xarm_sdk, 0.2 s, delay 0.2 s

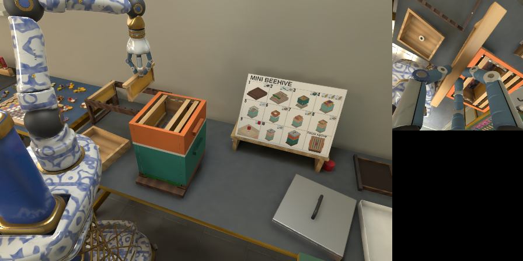R 356 -265 431, 2 5 -100, -35 -93 -6, 19, tips 0 -21 147, 12 10 145, -12 10 144. Base. Camera -601 -478 884, 78 -1 -62, -1 -100 0
arm.set_servo_cartesian([356.3, -265.2, 431.3, -176.6, -0.2, -20.8])
arm.set_gripper_position(113)
arm.move_thumb(0.0, -20.5, 147.0)
arm.move_index(11.9, 10.2, 144.5)
arm.move_middle(-12.4, 10.3, 144.5)
base.move(0.0, 0.0, 0.0)

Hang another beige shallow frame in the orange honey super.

arm.set_servo_cartesian([279.8, -331.7, 438.8, -176.9, 0.1, -20.8])
arm.set_gripper_position(24)
arm.move_thumb(0.0, -10.2, 142.8)
arm.move_index(6.5, 3.5, 140.8)
arm.move_middle(-8.1, 4.8, 141.6)
